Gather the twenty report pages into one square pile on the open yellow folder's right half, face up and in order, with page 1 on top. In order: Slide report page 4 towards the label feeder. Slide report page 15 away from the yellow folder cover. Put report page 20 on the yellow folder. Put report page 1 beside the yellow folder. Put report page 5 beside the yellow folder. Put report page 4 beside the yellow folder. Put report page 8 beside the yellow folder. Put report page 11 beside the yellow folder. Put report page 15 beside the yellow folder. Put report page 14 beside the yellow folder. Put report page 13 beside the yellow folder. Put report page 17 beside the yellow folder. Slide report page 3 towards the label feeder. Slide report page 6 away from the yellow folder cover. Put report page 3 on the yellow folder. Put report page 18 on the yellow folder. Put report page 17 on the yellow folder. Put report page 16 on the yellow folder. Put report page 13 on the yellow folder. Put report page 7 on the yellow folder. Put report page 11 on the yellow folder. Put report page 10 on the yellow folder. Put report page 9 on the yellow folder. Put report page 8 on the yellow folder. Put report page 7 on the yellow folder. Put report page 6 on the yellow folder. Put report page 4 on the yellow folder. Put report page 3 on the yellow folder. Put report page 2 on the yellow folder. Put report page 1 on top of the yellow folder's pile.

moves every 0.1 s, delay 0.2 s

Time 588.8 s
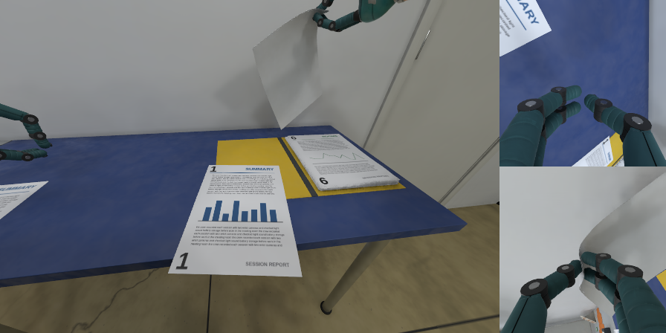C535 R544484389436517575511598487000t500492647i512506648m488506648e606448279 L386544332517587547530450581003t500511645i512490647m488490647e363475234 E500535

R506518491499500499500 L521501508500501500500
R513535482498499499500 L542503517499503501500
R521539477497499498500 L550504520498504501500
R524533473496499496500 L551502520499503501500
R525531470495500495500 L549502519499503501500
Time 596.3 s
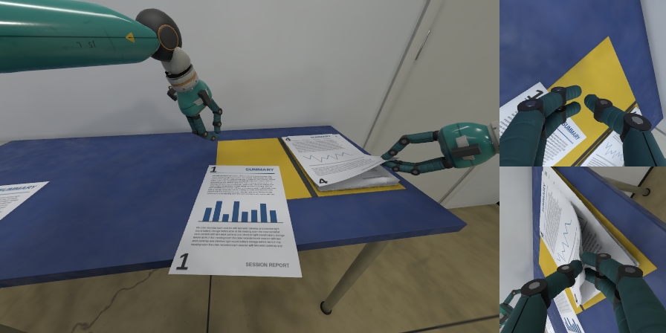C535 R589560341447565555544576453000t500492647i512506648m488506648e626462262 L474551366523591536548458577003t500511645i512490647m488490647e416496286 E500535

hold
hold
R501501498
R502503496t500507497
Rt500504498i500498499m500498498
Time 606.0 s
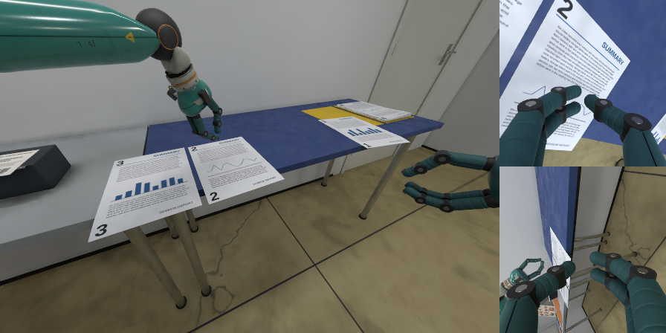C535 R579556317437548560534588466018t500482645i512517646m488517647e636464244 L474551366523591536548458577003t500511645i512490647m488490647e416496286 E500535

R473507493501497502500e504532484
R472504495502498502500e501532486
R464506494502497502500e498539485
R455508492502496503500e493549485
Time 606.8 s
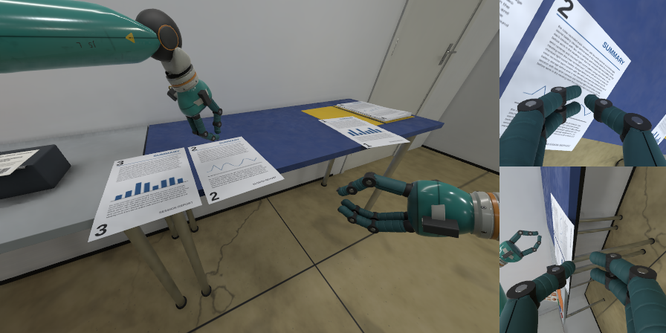C535 R545562310428540557530592474018t500482645i512517646m488517647e634497233 L474551366523591536548458577003t500511645i512490647m488490647e416496286 E500535

R450510491503496503500
R450509490502496503500e473533504
R449509490502496503500e472529508
R450510491502496503500
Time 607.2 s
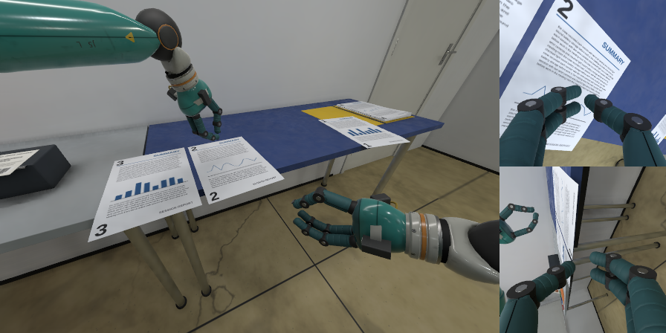C535 R522566306423534554527594480018t500482645i512517646m488517647e624517231 L474551367522591536548458577003t500511645i512490647m488490647e416496286 E500535

R450511491502496503500
R450509493503496503500
R453508498502497502500
R455506505501498501500
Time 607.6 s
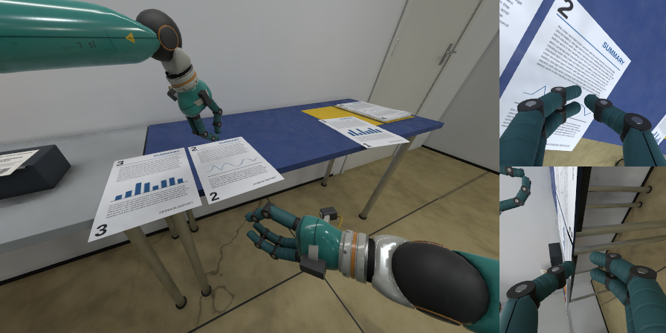C535 R500570302418528550524596485018t500482645i512517646m488517647e610530234 L474551366522591536548458577003t500511645i512490647m488490647e416496286 E500535

R459504515501498500500
R462502523
R469501526500500500500
R476500526
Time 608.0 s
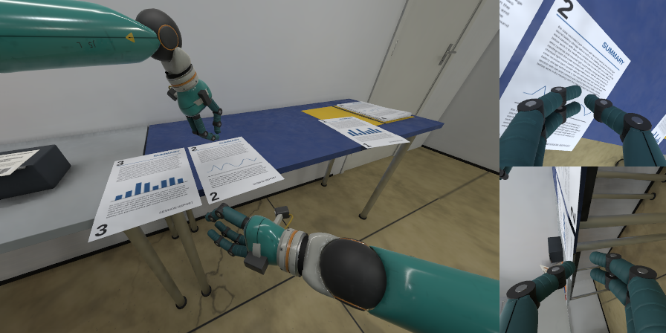C535 R480573306416526547523597488018t500482645i512517646m488517647e594538241 L474551367522591536548458577003t500511645i512490647m488490647e416496286 E500535

R481500526
R485500525
R492500516
hold
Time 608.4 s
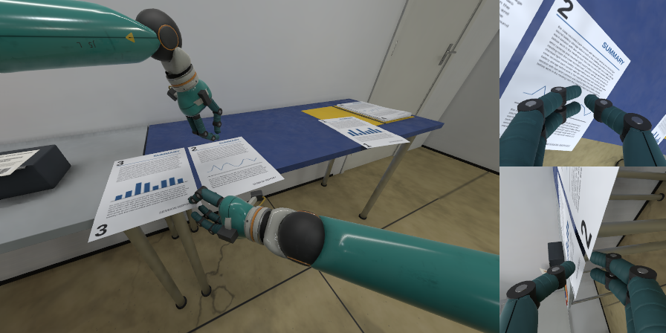C535 R470573318416526547522597488018t500482645i512517646m488517647e582537252 L474551366522591536548458577003t500511645i512490647m488490647e416496286 E500535

R500500500
R500499500
hold
hold
hold
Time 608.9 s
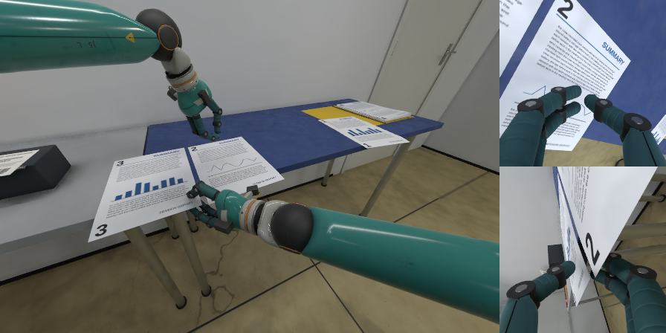C535 R468573320416526547523597487018t500482645i512517646m488517647e579536255 L474551366523591536548458577003t500511645i512490647m488490647e416496286 E500535

R501500501
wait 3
Rt500505500i500495500m500495500
hold
Rt500505500m500495500
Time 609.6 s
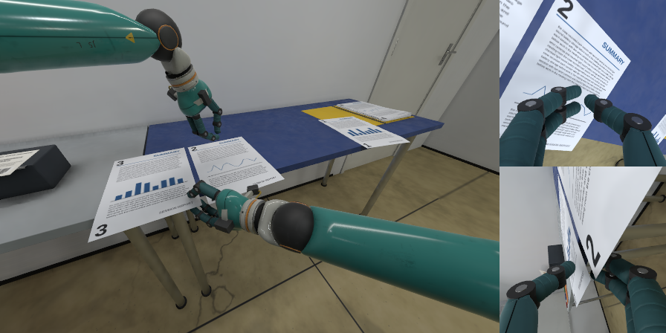C535 R468573321416526547523597487018t500482645i512517646m488517647e579535255 L474551366523591536548458577003t500511645i512490647m488490647e416496286 E500535

Rt500505500i500495500m500495500
Rt500505500i500495500m500495500
Rt500505500i500495500m500495500
Rt500505500i500495500m500495500
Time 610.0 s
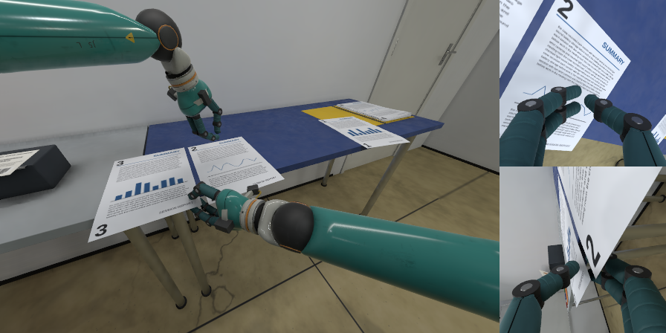C535 R468573321416526548523597487007t500488645i512512647m488511647e579535255 L474551366523591536548458577003t500511645i512490647m488490647e416496286 E500535

Rt500505500i500495500m500495500
Rt500506500i500495500m500494500
Rt500507499i500494499m500493499
Rt500505498i500496499m500495498
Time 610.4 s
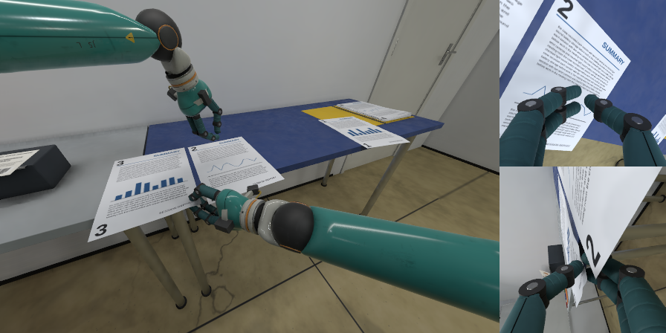C535 R468573321416526548523597488000t500492646i512507647m488507647e579536255 L474551366523591536548458577003t500511645i512490647m488490647e416496286 E500535

Rt500507497i500494498m500493497
R503496494t500508497
R509488480
R514483467500500501500
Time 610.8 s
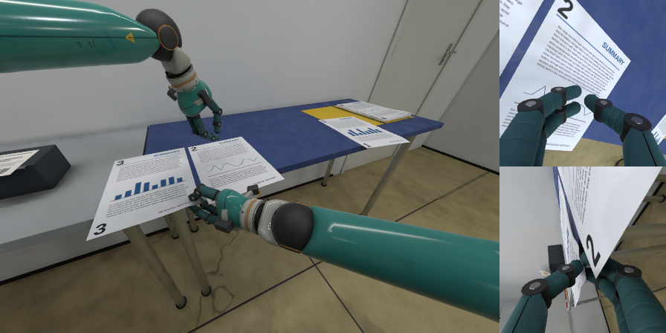C535 R468573321416526548523597488000t500492647i512506648m488506648e579536255 L474551366523591536548458577003t500511645i512490647m488490647e416496286 E500535

R518482459
R520482455501500502500
R521483453502500502500
R520485452502500502500
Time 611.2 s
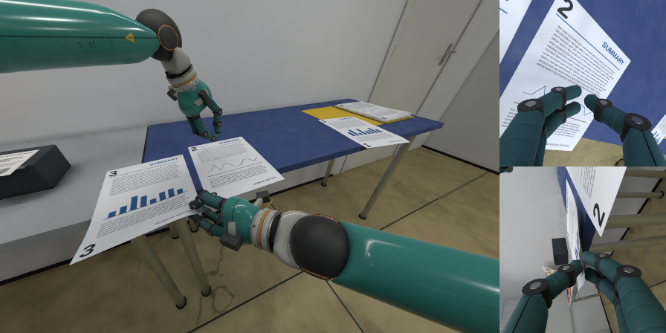C535 R474566308416526548522597487000t500493647i512506648m488506648e589537246 L474551366523591536548458577003t500511645i512490647m488490647e416496286 E500535

R520486452501500502500e526498459
R520488451501499502500
R520489450501499503500
R521491450
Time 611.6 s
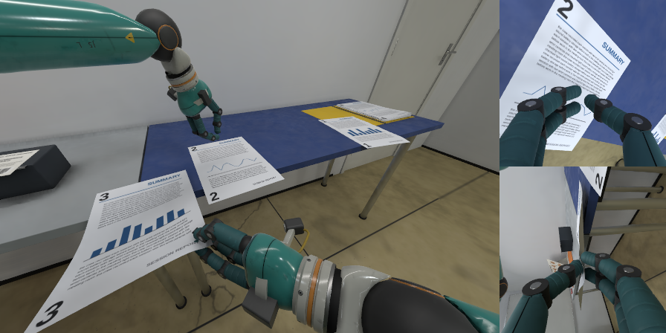C535 R484559286416522549520597489000t500493647i512506648m488506648e601538227 L474551366523591536548458577003t500511645i512490647m488490647e416496286 E500535

R521492451501500502500
R523491459501500502500
R529488474501500502500
R536485492
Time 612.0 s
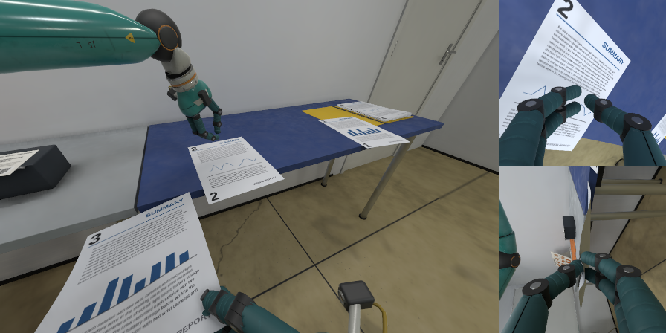C535 R493555265415519549517598490000t500493647i512506648m488506648e611534205 L474551366523591536548458577003t500511645i512490647m488490647e416496286 E500535

R541483509
R544480521
R542479527501501500500
R535480527
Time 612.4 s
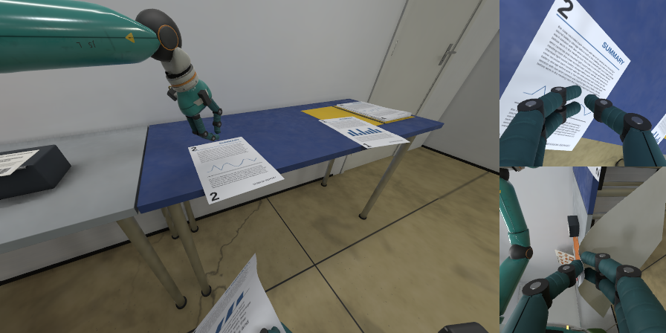C535 R509548260415518549515598491000t500493647i512506648m488506648e623521196 L474551367523591536548458577003t500511645i512490647m488490647e416496286 E500535

R526484522500501501500
R521487519
R519489518
R518487518501501500500
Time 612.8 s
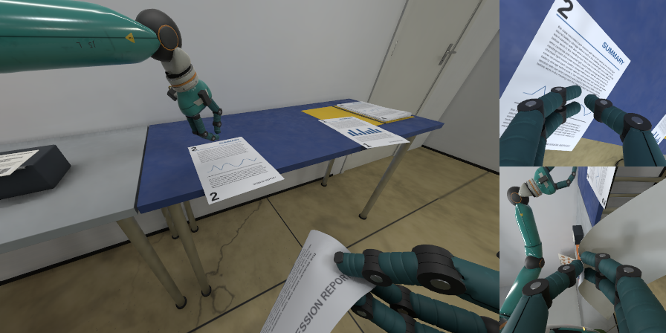C535 R525540270415518549515598491000t500493647i512506648m488506648e633507200 L474551366523591536548458577003t500511645i512490647m488490647e416496286 E500535

R517485517
R517485516500501500500
R516484517500502500500
R513487514
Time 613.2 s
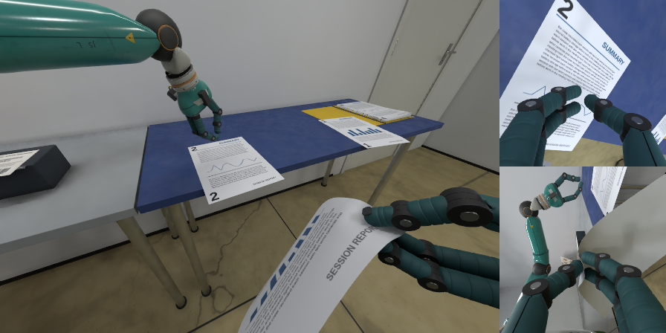C535 R533534278415518550515598491000t500493647i512506648m488506648e637499203 L474551366523591536548458577003t500511645i512490647m488490647e416496286 E500535

hold
R501499501
R500500500
hold
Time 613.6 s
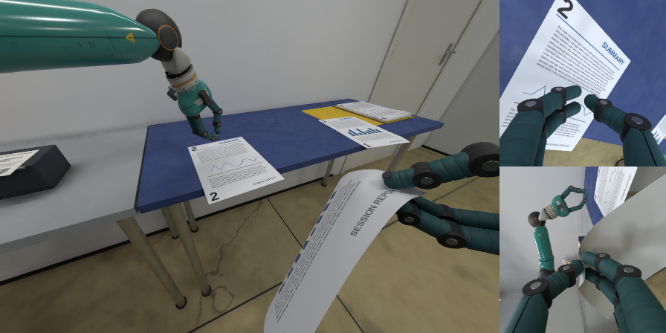C535 R538529284416518551516598491000t500493647i512506648m488506648e639493205 L474551366523591536548458577003t500511645i512490647m488490647e416496286 E500535

R501499501
R505493507500501501500
R510485514
R512481517500501500500
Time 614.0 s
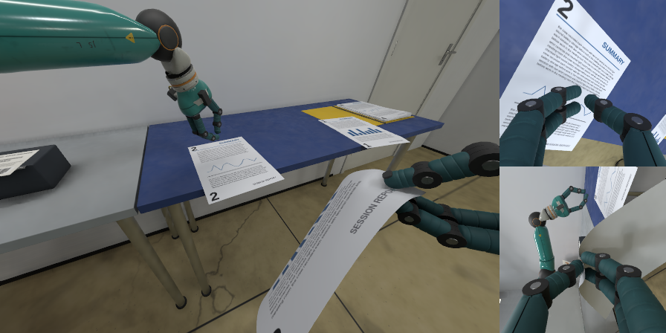C535 R538529284416518551515598491000t500493647i512506648m488506648e639493205 L474551366523591536548458577003t500511645i512490647m488490647e416496286 E500535

R512481518500502500500
R511480517500502500500
R510479515500502500500
R510478515501502500500
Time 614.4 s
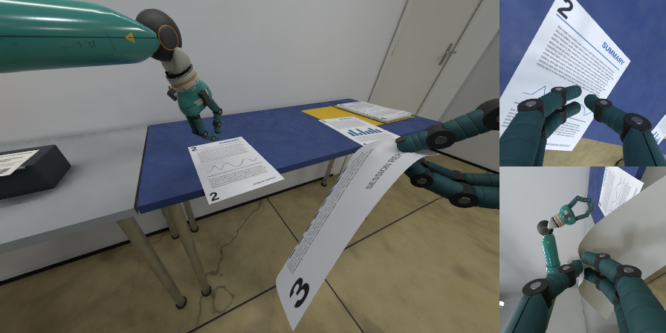C535 R543522291417517553515598491000t500493647i512506648m488506648e641487208 L474551366523591536548458577003t500511645i512490647m488490647e416496286 E500535

R511477515500502500500
R511470520500503500500
R510462526500504501500
R510461533500504501500
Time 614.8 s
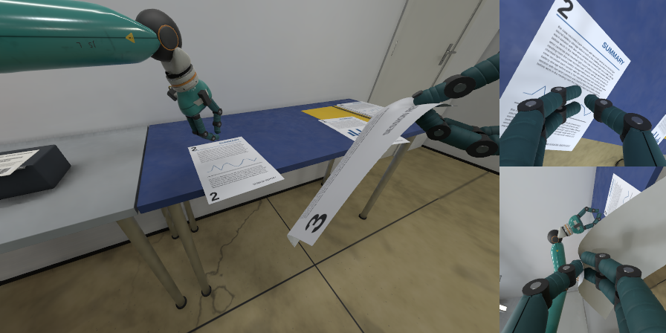C535 R548512298419518555515598490000t500493647i512506648m488506648e642479211 L474551366523591536548458577003t500511645i512490647m488490647e416496286 E500535

R509464538501504500500
R509466541501505500500
R508469540500505500500
R504476537500504500500
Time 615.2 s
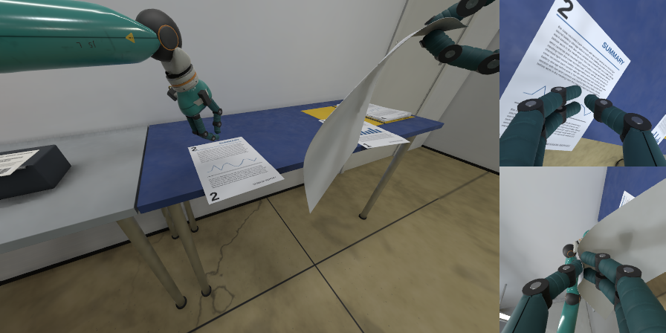C535 R553496312422518560514598489000t500493647i512506648m488506648e642467219 L474551366522591536548458577003t500511645i512490647m488490647e416496286 E500535

R500485534501503500500e495500525 Le500501500
R497490533501503501500e495506526
R494494537500503501500e492506532
R490497543500503500500e488505539
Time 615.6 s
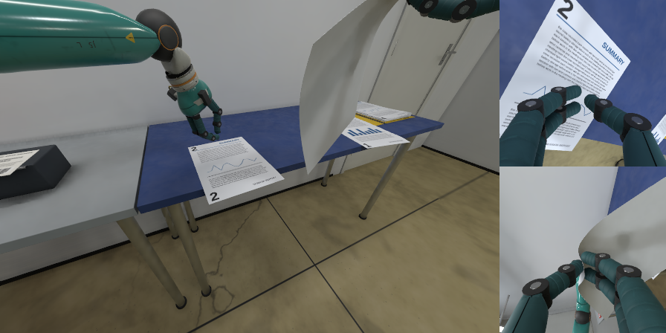C535 R554485328425518564514598489000t500493647i512506648m488506648e640461230 L474551367522591536548458577003t500511645i512490647m488490647e416496286 E500535

R488498548501504500500
R488499551500504500500
R487499552500504500500
R487500552500504500500
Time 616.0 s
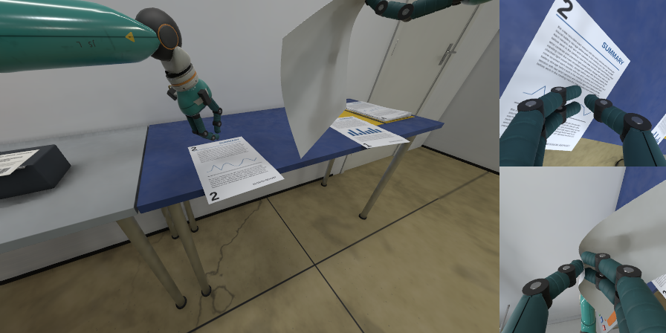C535 R550484347428517567513598488000t500493647i512506648m488506648e635464246 L474551366522591536548458577003t500511645i512490647m488490647e416496286 E500535

R487500553500504500500
R487499553500504500500
R487500553500504501500
R487500553500504501500
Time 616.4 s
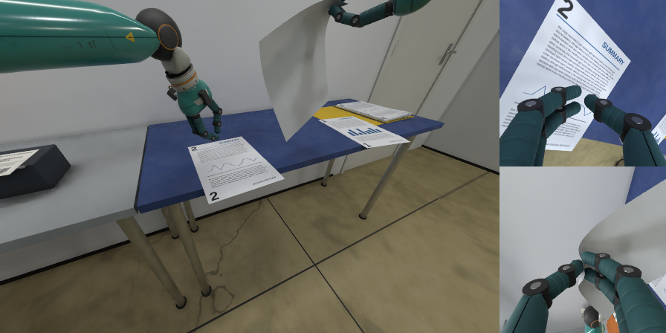C535 R545484371431518571513598488000t500493647i512506648m488506648e623465265 L474551366522591536548458577003t500511645i512490647m488490647e416496286 E500535

R490500540500503500500
R495500518500502500500
hold
hold
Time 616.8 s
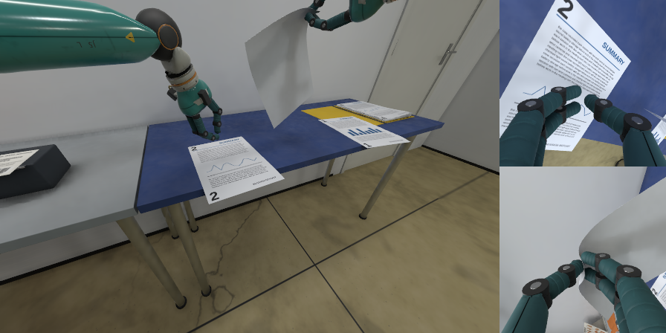C535 R539484392434518573512598487000t500493647i512506648m488506648e607468280 L474551366522591536548458577003t500511645i512490647m488490647e416496286 E500535

R501500500
hold
hold
B500499500
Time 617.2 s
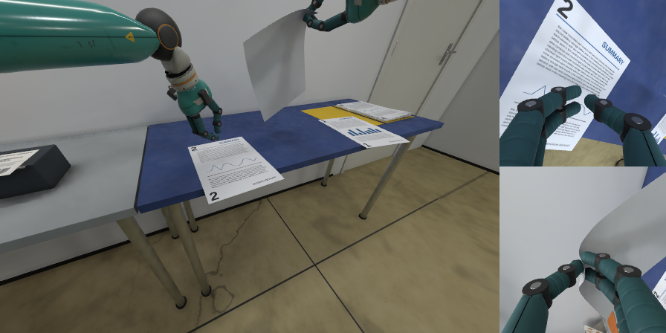C535 R539484393435517574511598487000t500493647i512506648m488506648e606468281 L474550367522591536548458577003t500511645i512490647m488490647e416496286 E500535

B501498500
B503496501
B504493502
B504491502
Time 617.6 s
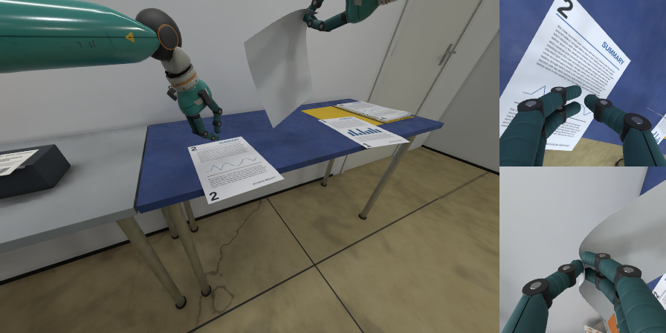C535 R539484393435517574511598487000t500493647i512506648m488506648e607468281 L474550367523591536548458577003t500511645i512490647m488490647e416496286 E500535

B505490502
B506488502
B508485503
B509484504
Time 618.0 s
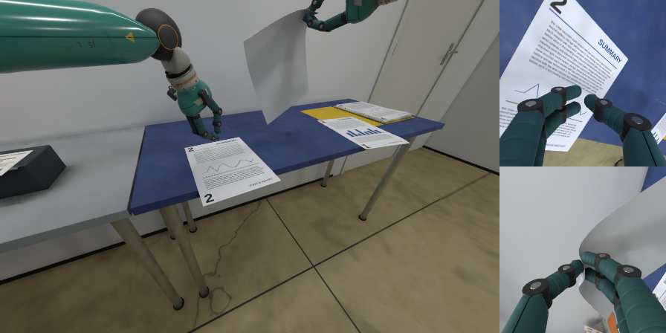C535 R539484393435517574511598487000t500493647i512506648m488506648e606468281 L474551366523591536548458577003t500511645i512490647m488490647e416496286 E500535

B510482504
B510480504
B511479505
B512477505
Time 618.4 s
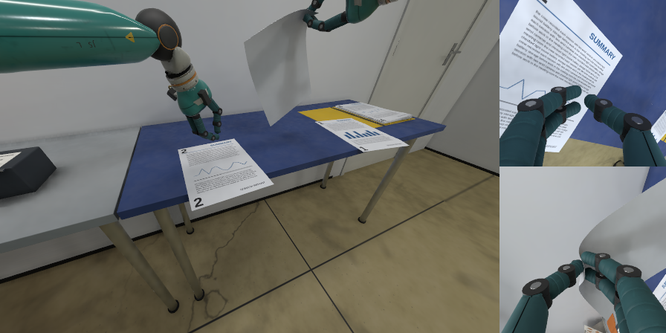C535 R539484393435517574511598487000t500493647i512506648m488506648e607468281 L474551366523591536548458577003t500511645i512490647m488490647e416496286 E500535

B513475505
B514473505
B515472506
B515471507
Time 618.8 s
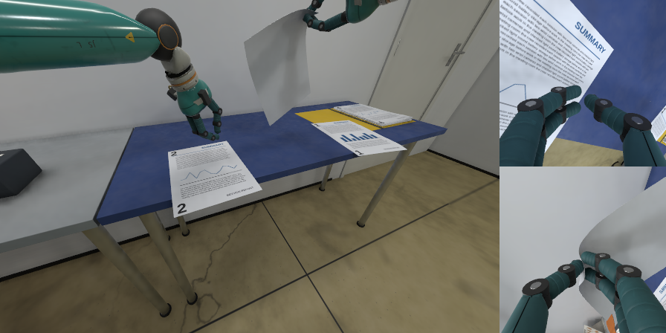C535 R539484393435517574511598487000t500493647i512506648m488506648e607468281 L474551367523591536548458577003t500511645i512490647m488490647e416496286 E500535

B516470507
B517468507
B518467507
B518466507
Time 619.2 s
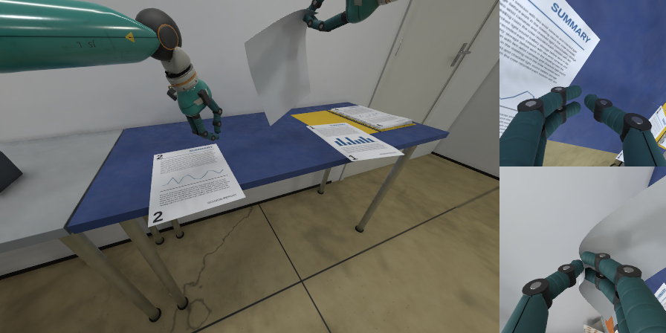C535 R539484393435517574511598487000t500493647i512506648m488506648e607468281 L474550367523591536548458577003t500511645i512490647m488490647e416496286 E500535

B519464507
B519464508
B519463508
B520463508
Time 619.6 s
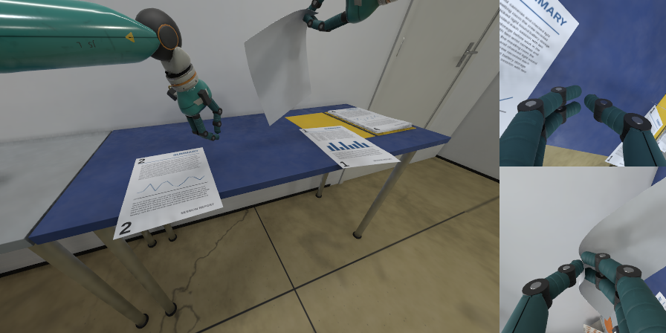C535 R539484393435517574511598487000t500493647i512506648m488506648e607468281 L474551366523591536548458577003t500511645i512490647m488490647e416496286 E500535

B520462508
B520461508
B521461508
B521461508
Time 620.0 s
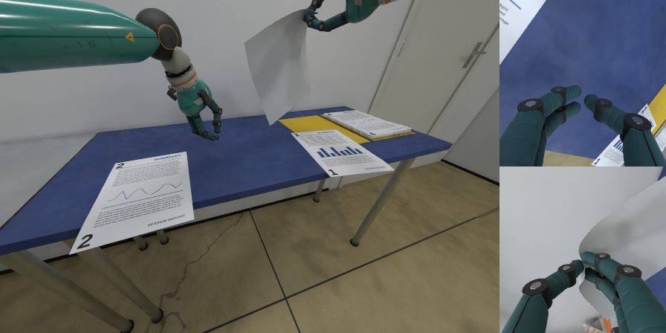C535 R539484393435517574511598487000t500493647i512506648m488506648e607468281 L474550366523591536548458577003t500511645i512490647m488490647e416496286 E500535

B521461509
B521460509
B521460509
B521461508
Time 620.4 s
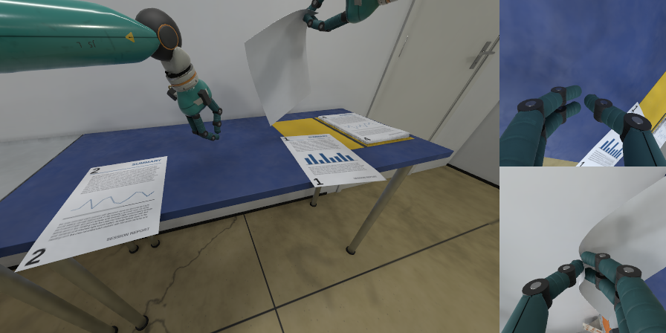C535 R539484393435517574511598487000t500493647i512506648m488506648e606468281 L474551366523591536548458577003t500511645i512490647m488490647e416496286 E500535

B521461508
B520461508
B520461508
B520462508
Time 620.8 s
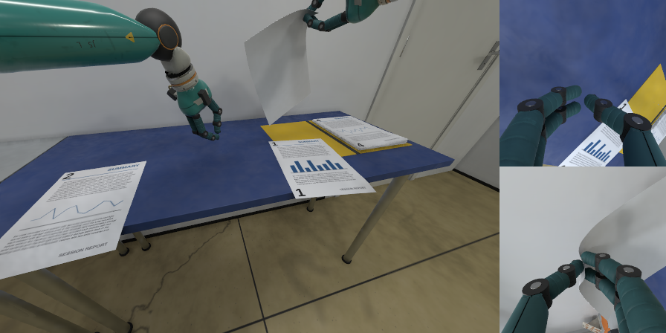C535 R539484393435517574511598487000t500493647i512506648m488506648e606468281 L474551366522591536548458577003t500511645i512490647m488490647e416496286 E500535

B520463508
B520463508
B519464508
B518466508
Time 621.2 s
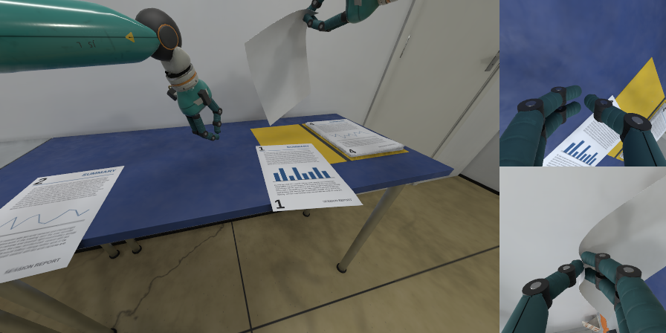C535 R539484393435517574511598487000t500493647i512506648m488506648e606468281 L474550367522591536548458577003t500511645i512490647m488490647e416496286 E500535

B518466507
B517467507
B517469507
B516470506
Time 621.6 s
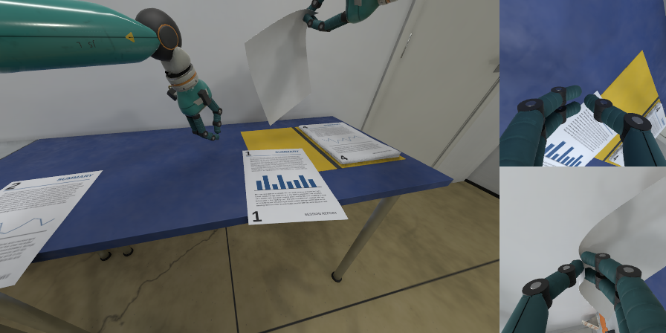C535 R539484393435517574511598487000t500493647i512506648m488506648e607468281 L474550367523591536548458577003t500511645i512490647m488490647e416496286 E500535

B515471506
B514472506
B514474506
B513476505
